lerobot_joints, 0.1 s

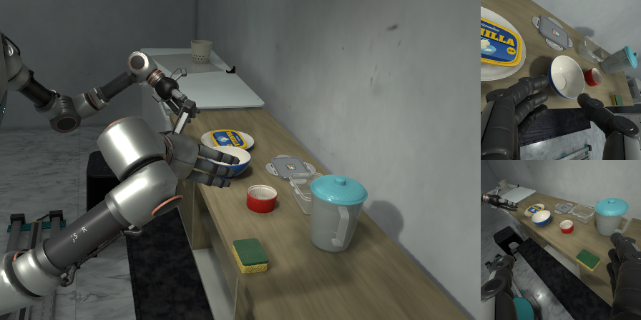R joints 15 56 21 100 -76 82 -121, 525 -414 328, 57 70 -43, 72 -68 -15, 126, tips 0 -75 145, 23 74 147, 0 74 147, -23 74 147. L joints 28 28 -2 100 -122 76 -71, 663 240 173, 65 -51 -57, -13 -81 57, 40, tips 0 32 145, 23 -25 147, 0 -25 147, -23 -25 147. Torso joints 699. Base. Camera 340 -1205 717, 30 85 -43, 95 -30 7
{"right_j1.pos": 15.0, "right_j2.pos": 56.2, "right_j3.pos": 20.9, "right_j4.pos": 99.6, "right_j5.pos": -75.6, "right_j6.pos": 81.7, "right_j7.pos": -121.3, "right_grip.pos": 100, "right_thumb_x.pos": 0.0, "right_thumb_y.pos": -75.3, "right_thumb_z.pos": 145.1, "right_index_x.pos": 23.0, "right_index_y.pos": 73.6, "right_index_z.pos": 146.7, "right_middle_x.pos": 0.0, "right_middle_y.pos": 73.6, "right_middle_z.pos": 146.7, "right_ring_x.pos": -23.0, "right_ring_y.pos": 73.6, "right_ring_z.pos": 146.7, "left_j1.pos": 28.1, "left_j2.pos": 28.1, "left_j3.pos": -1.8, "left_j4.pos": 99.9, "left_j5.pos": -122.5, "left_j6.pos": 75.8, "left_j7.pos": -70.8, "left_grip.pos": 32, "left_thumb_x.pos": 0.0, "left_thumb_y.pos": 32.2, "left_thumb_z.pos": 145.0, "left_index_x.pos": 23.0, "left_index_y.pos": -25.3, "left_index_z.pos": 146.6, "left_middle_x.pos": 0.0, "left_middle_y.pos": -25.3, "left_middle_z.pos": 146.6, "left_ring_x.pos": -23.0, "left_ring_y.pos": -25.3, "left_ring_z.pos": 146.6, "t1.pos": 698.8, "forward.pos": 0.0, "left.pos": 0.0, "turn_left.pos": 0.0}

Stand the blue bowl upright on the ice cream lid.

{"right_j1.pos": 15.0, "right_j2.pos": 56.2, "right_j3.pos": 21.0, "right_j4.pos": 99.6, "right_j5.pos": -75.5, "right_j6.pos": 81.7, "right_j7.pos": -121.3, "right_grip.pos": 100, "right_thumb_x.pos": 0.0, "right_thumb_y.pos": -75.3, "right_thumb_z.pos": 145.1, "right_index_x.pos": 23.0, "right_index_y.pos": 73.6, "right_index_z.pos": 146.8, "right_middle_x.pos": 0.0, "right_middle_y.pos": 73.6, "right_middle_z.pos": 146.8, "right_ring_x.pos": -23.0, "right_ring_y.pos": 73.6, "right_ring_z.pos": 146.8, "left_j1.pos": 30.0, "left_j2.pos": 25.8, "left_j3.pos": -3.9, "left_j4.pos": 98.1, "left_j5.pos": -127.7, "left_j6.pos": 76.9, "left_j7.pos": -63.4, "left_grip.pos": 26, "left_thumb_x.pos": 0.0, "left_thumb_y.pos": 25.2, "left_thumb_z.pos": 143.0, "left_index_x.pos": 23.0, "left_index_y.pos": -22.3, "left_index_z.pos": 145.6, "left_middle_x.pos": 0.0, "left_middle_y.pos": -22.3, "left_middle_z.pos": 145.6, "left_ring_x.pos": -23.0, "left_ring_y.pos": -22.3, "left_ring_z.pos": 145.6, "t1.pos": 698.8, "forward.pos": 0.0, "left.pos": 0.0, "turn_left.pos": 0.0}
